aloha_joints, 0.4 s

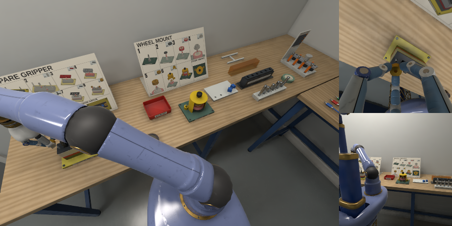R joints -63 49 -6 50 5 82 137, 358 520 143, -1 -1 -100, 19 -98 0, 19, tips 0 -17 146, 16 9 146, -15 9 146. Torso joints 531. Base. Head -14 54. Camera 11 134 666, 57 -14 -81, -24 -97 0
[-1.095, 0.851, -0.111, 0.871, 0.092, 1.436, 2.389, 0.14, 0.000, -0.017, 0.146, 0.016, 0.009, 0.146, -0.015, 0.009, 0.146, 0.531, 0.000, 0.000, 0.000, -0.246, 0.943]

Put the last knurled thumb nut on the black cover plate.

[-1.095, 0.859, -0.108, 0.928, 0.098, 1.372, 2.385, 0.03, 0.000, -0.009, 0.142, 0.004, 0.003, 0.140, -0.004, 0.003, 0.141, 0.531, 0.000, 0.000, 0.000, -0.245, 0.943]
